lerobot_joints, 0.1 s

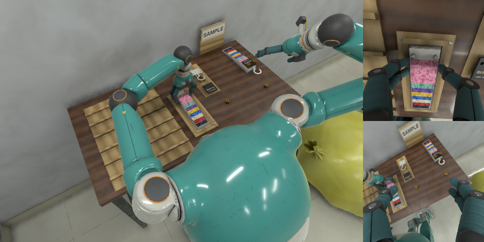R joints 118 137 -32 143 -54 96 -16, 253 -349 310, 60 -14 -79, -43 -89 -17, 106, tips 0 -63 146, 12 61 147, -12 61 147. L joints 112 19 -72 74 -89 93 -13, 473 -103 37, -1 1 -100, -3 -100 -1, 55, tips 0 37 146, 12 -35 147, -12 -35 147. Torso joints 428. Base. Camera -96 240 811, 49 -28 -83, -53 -85 -3
{"right_j1.pos": 118.2, "right_j2.pos": 136.5, "right_j3.pos": -32.0, "right_j4.pos": 143.1, "right_j5.pos": -54.5, "right_j6.pos": 96.4, "right_j7.pos": -15.8, "right_grip.pos": 84, "right_thumb_x.pos": 0.0, "right_thumb_y.pos": -62.5, "right_thumb_z.pos": 145.7, "right_index_x.pos": 11.5, "right_index_y.pos": 61.0, "right_index_z.pos": 146.9, "right_middle_x.pos": -11.5, "right_middle_y.pos": 61.0, "right_middle_z.pos": 146.9, "left_j1.pos": 111.6, "left_j2.pos": 19.0, "left_j3.pos": -72.4, "left_j4.pos": 74.4, "left_j5.pos": -89.2, "left_j6.pos": 92.6, "left_j7.pos": -12.7, "left_grip.pos": 43, "left_thumb_x.pos": 0.0, "left_thumb_y.pos": 37.1, "left_thumb_z.pos": 145.5, "left_index_x.pos": 11.5, "left_index_y.pos": -34.7, "left_index_z.pos": 146.6, "left_middle_x.pos": -11.5, "left_middle_y.pos": -34.7, "left_middle_z.pos": 146.5, "t1.pos": 427.8, "forward.pos": 0.0, "left.pos": 0.0, "turn_left.pos": 0.0}

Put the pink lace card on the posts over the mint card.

{"right_j1.pos": 106.4, "right_j2.pos": 130.2, "right_j3.pos": -31.0, "right_j4.pos": 142.3, "right_j5.pos": -59.7, "right_j6.pos": 91.6, "right_j7.pos": 5.5, "right_grip.pos": 72, "right_thumb_x.pos": 0.0, "right_thumb_y.pos": -56.5, "right_thumb_z.pos": 145.7, "right_index_x.pos": 11.5, "right_index_y.pos": 50.0, "right_index_z.pos": 146.9, "right_middle_x.pos": -11.5, "right_middle_y.pos": 50.0, "right_middle_z.pos": 146.9, "left_j1.pos": 111.7, "left_j2.pos": 19.0, "left_j3.pos": -72.4, "left_j4.pos": 74.2, "left_j5.pos": -89.1, "left_j6.pos": 92.6, "left_j7.pos": -12.8, "left_grip.pos": 50, "left_thumb_x.pos": 0.0, "left_thumb_y.pos": 41.1, "left_thumb_z.pos": 145.5, "left_index_x.pos": 11.5, "left_index_y.pos": -39.7, "left_index_z.pos": 146.5, "left_middle_x.pos": -11.5, "left_middle_y.pos": -39.7, "left_middle_z.pos": 146.5, "t1.pos": 427.7, "forward.pos": 0.0, "left.pos": 0.0, "turn_left.pos": 0.0}
